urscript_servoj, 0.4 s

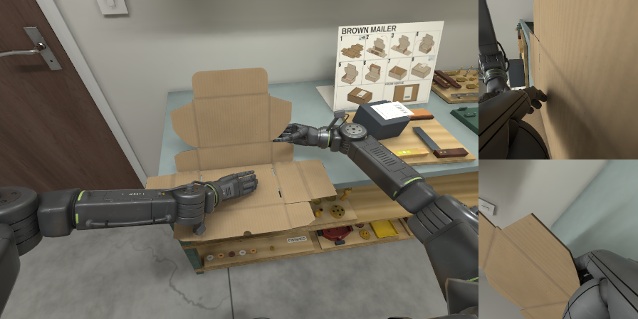R joints 41 43 -43 65 139 -57 19, 587 -187 111, -21 97 9, 90 22 -37, 68, tips 12 -1 105, 17 80 106, 4 80 105, -11 81 102, -23 79 90. L joints 67 30 -103 108 5 -39 16, 498 -35 1, 72 -1 -69, -2 100 -3, 81, tips 13 32 88, 18 -111 89, 3 -111 91, -11 -111 88, -26 -106 69. Torso joints 676. Base. Head -8 49. Camera 129 -11 544, 65 -9 -75, -13 -99 0
servoj([0.7128, 0.7456, -0.7429, 1.1374, 2.4309, -1.0009, 0.3232]) # right
rq_move(39) # right
set_thumb([0.012, -0.001, 0.105]) # right
set_index([0.017, 0.080, 0.106]) # right
set_middle([0.004, 0.080, 0.105]) # right
set_ring([-0.011, 0.081, 0.102]) # right
set_little([-0.023, 0.079, 0.090]) # right
servoj([1.1778, 0.5183, -1.8050, 1.8902, 0.0796, -0.6748, 0.2819]) # left
rq_move(0) # left
set_thumb([0.013, 0.032, 0.088]) # left
set_index([0.018, -0.111, 0.089]) # left
set_middle([0.003, -0.111, 0.091]) # left
set_ring([-0.011, -0.111, 0.088]) # left
set_little([-0.026, -0.106, 0.069]) # left
set_torso([0.676])
set_base([0.000, 0.000, 0.0000])
set_head([-0.1336, 0.8503])

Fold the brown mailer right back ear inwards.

servoj([0.8262, 0.8302, -0.9233, 1.1526, 2.2580, -0.9028, 0.6331]) # right
rq_move(63) # right
set_thumb([0.013, 0.004, 0.105]) # right
set_index([0.017, 0.077, 0.105]) # right
set_middle([0.004, 0.073, 0.105]) # right
set_ring([-0.011, 0.073, 0.102]) # right
set_little([-0.023, 0.076, 0.091]) # right
servoj([1.2780, 0.4919, -1.8675, 1.8318, 0.3464, -0.5904, 0.2548]) # left
set_thumb([0.027, 0.029, 0.089]) # left
set_index([0.023, -0.101, 0.096]) # left
set_middle([0.003, -0.110, 0.092]) # left
set_ring([-0.011, -0.110, 0.089]) # left
set_base([0.000, 0.000, 0.0002])
